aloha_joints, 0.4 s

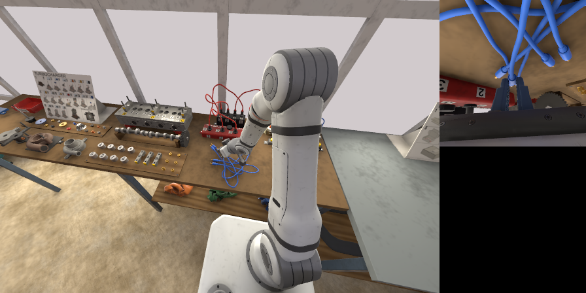R joints -20 29 133 129 28 21, 502 247 39, 39 53 -75, -80 60 0, 11. Torso joints 495. Base. Head 10 50. Camera 1 164 672, 63 11 -77, 17 -98 0
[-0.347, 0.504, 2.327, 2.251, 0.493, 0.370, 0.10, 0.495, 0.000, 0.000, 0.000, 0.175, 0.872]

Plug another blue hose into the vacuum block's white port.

[-0.326, 0.213, 2.377, 1.760, 0.397, 0.889, 0.00, 0.495, 0.000, 0.000, 0.000, 0.173, 0.872]
